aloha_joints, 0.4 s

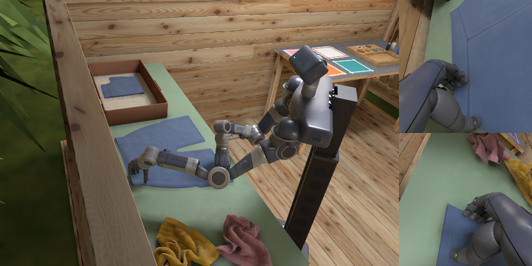R joints -12 32 -37 90 52 -95 -52, 321 122 22, 0 -1 -100, -40 92 0, 62, tips 14 9 125, 21 85 126, 4 86 125, -12 86 122, -26 84 110. L joints 31 65 -45 37 65 -65 -46, 688 301 26, 0 0 -100, -82 57 0, 63, tips 15 -8 124, 21 -86 126, 4 -86 125, -12 -86 122, -27 -85 110. Torso joints 526. Base. Camera 138 1410 1165, 20 -79 -58, -95 -30 9
[0.536, 1.133, -0.777, 0.642, 1.129, -1.135, -0.796, 0.65, 0.015, -0.008, 0.124, 0.021, -0.086, 0.126, 0.004, -0.086, 0.125, -0.012, -0.086, 0.122, -0.027, -0.085, 0.110, -0.210, 0.566, -0.638, 1.574, 0.910, -1.650, -0.900, 0.65, 0.014, 0.009, 0.125, 0.021, 0.085, 0.126, 0.004, 0.086, 0.125, -0.012, 0.086, 0.122, -0.026, 0.084, 0.110, 0.526, 0.000, 0.000, 0.000]

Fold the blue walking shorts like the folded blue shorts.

[0.535, 1.130, -0.776, 0.640, 1.129, -1.131, -0.799, 0.65, 0.015, -0.008, 0.124, 0.021, -0.086, 0.126, 0.004, -0.086, 0.125, -0.012, -0.086, 0.122, -0.027, -0.085, 0.111, -0.206, 0.555, -0.641, 1.566, 0.904, -1.639, -0.914, 0.65, 0.015, 0.008, 0.125, 0.021, 0.085, 0.126, 0.004, 0.086, 0.125, -0.012, 0.086, 0.122, -0.027, 0.087, 0.109, 0.526, 0.000, 0.000, 0.000]
